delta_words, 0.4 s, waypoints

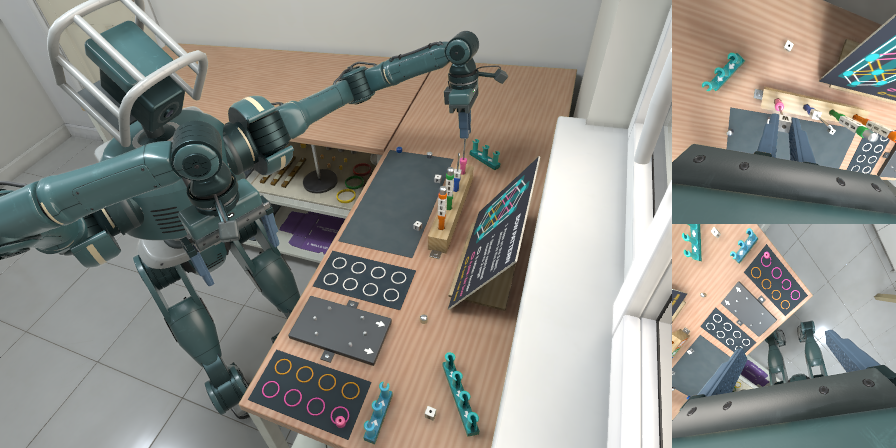R -225 538 503, 0 100 0, -81 0 -59, 110. L 237 698 1018, 6 99 -15, -40 -11 -91, 16. Base. Camera 1638, -9 69 72, 99 13 0

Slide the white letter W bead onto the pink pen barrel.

R right 0 L left 2 down 6 away 3 tipaway 0 close 15 B500500500
